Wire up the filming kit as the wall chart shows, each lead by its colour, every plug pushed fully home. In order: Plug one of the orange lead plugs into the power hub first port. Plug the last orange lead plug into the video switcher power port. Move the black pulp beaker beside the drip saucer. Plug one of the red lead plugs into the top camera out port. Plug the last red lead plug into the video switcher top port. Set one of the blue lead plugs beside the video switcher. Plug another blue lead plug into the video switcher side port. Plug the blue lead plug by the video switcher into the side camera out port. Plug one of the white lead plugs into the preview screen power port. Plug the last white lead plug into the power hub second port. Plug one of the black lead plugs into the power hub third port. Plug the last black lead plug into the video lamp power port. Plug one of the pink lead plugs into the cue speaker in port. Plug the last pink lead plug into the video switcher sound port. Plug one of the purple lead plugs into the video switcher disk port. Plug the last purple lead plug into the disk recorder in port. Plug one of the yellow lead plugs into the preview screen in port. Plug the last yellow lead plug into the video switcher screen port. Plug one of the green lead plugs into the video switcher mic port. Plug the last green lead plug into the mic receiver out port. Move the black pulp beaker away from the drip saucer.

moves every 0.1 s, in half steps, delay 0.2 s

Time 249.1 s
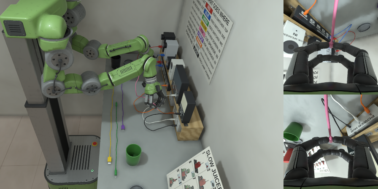C543 R538718461530588464578499562006t518490630i518512630m482506629r482495629e449681460 L530707563532576556413500550006t518512630i518489631m482494629r482505629e439685543

hold
hold
hold
hold
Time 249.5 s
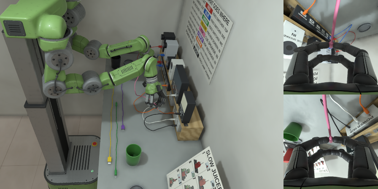C543 R540719464529588463578500562006t518490630i518512630m482506629r482495629e450681460 L532708566531577556413500549006t518512630i518489631m482494629r482505629e439685543

hold
hold
hold
L502504503
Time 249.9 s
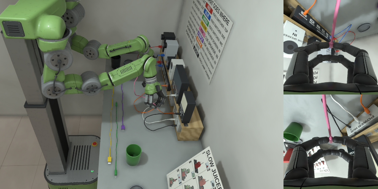C543 R538719462529588463578500562006t518490630i518512630m482506629r482495629e449681460 L530707564532576556413500550006t518512630i518489631m482494629r482505629e439685543

R498502508499496498500 L501510502500502500500
R497504517498490497500 L499520498500508500500i500513492
R494508531495482496500 L501542497502514499500
R493510543494476495500 L504566499503520498500
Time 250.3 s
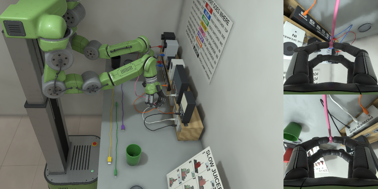C543 R539719464530588463577500564006t518490630i518512630m482506629r482495629e449681460 L532709565532577556414500551006t518512630i518489631m482494629r482505629e439685543

R496514554494470492500 L512584504505526497500t501492496i500515491m500510494r500490494
R496518561493466490500 L518592509504530495500t501490494i500517489m500513492r500488492
R495520564493464490500 L526592516505534494500t500488493i500519487m500515490r500486490
R496518561493464490500i499488493m500491495 L529586521506534491500t500487491i500521484m500517487r500483488
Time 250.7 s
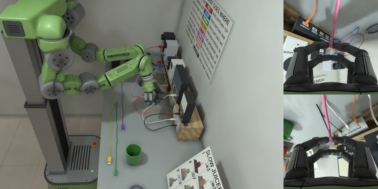C543 R539722474541585466564500577006t518490630i518512630m482506629r482495629e446684462 L534724565542575552423499563006t518512631i518489631m482494629r482505629e434691545

R495518559495464489500i499488493 L534578528508534490500t500485490i500523483m500519486r500481486
R493518561497464488500t500508495i499486491m500489493r500512493 L538570535508534487500t500484488i500525480m500521483r500479484
R493518561497464488500t500510493i499483489m500486491r500514490 L539562539508534487500
R493518561497464488500t500509494i499484490m500487492r500513491 L535554541507534485500
